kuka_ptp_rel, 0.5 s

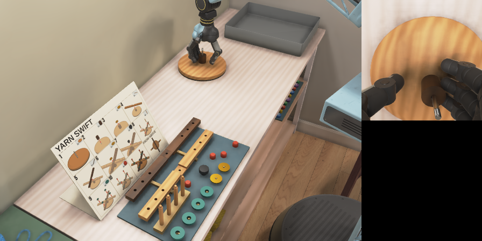R joints -1 60 -3 76 5 43 -21, 870 -3 68, 2 1 -100, 95 30 2, 56, tips 0 -39 176, 30 37 178, 0 40 178, -30 40 178. Torso joints 579. Base. Camera -171 1125 1006, 55 -52 -65, -69 -73 -1

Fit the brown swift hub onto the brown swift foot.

PTP_REL {A1 0.20, A2 -2.99, A3 -0.84, A4 7.13, A5 1.43, A6 -4.07, A7 -2.09}
GRIP(47.6)
SET_middle({middle_x 0.0, middle_y -3.8, middle_z -0.4})
SET_ring({ring_x 0.0, ring_y -4.8, ring_z -0.9})
SET_torso({t1 0.8})
